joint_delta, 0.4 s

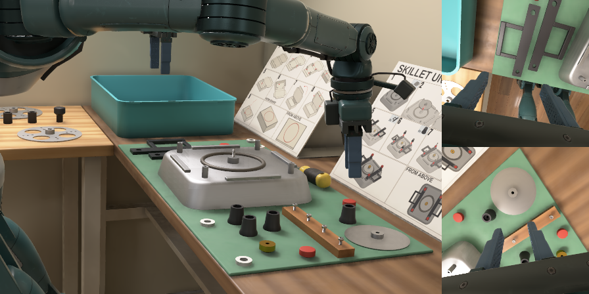R joints 96 47 -106 79 -88 73 -124, 566 -310 934, 13 -1 -99, -41 -91 -5, 38. L joints 99 68 -92 116 -84 94 -132, 401 297 1012, 1 -1 -100, 0 -100 1, 80. Torso joints 401. Base. Camera -54 -1245 1241, 36 90 -25, 93 -36 6

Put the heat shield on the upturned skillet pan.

R411382498260517477503500 L501501500503500500500500 B500500500
